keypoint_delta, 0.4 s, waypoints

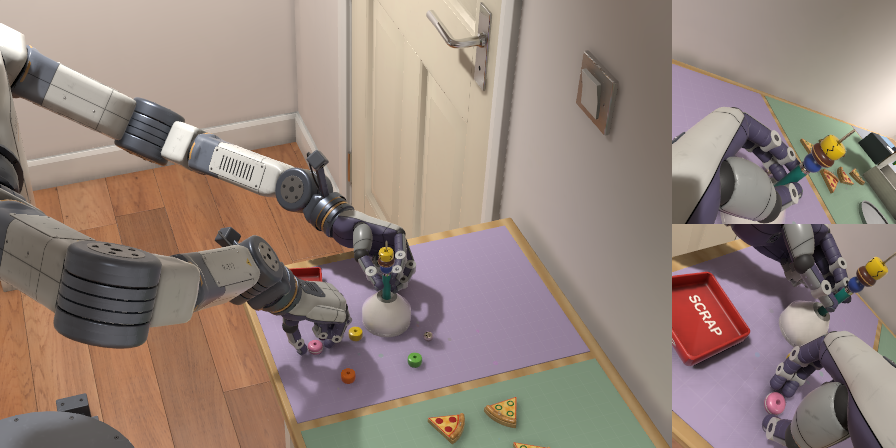R -40 1152 1138, 0 100 0, 87 0 50, 24, tips 15 26 124, 24 65 125, 7 65 126, -10 42 56, -22 41 51. L 65 1098 1204, 10 21 -97, -99 1 -10, 6, tips 15 -35 124, 24 -55 126, 5 -57 125, -10 -43 56, -22 -42 51. Camera 1973, -1 63 77, 100 1 0

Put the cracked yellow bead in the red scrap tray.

R513431520493499496507499507t500497500i500505500m499505500r500499506l501498504 L500500500506500501494500500t502481493i498511496m500507497r500500500l500500500
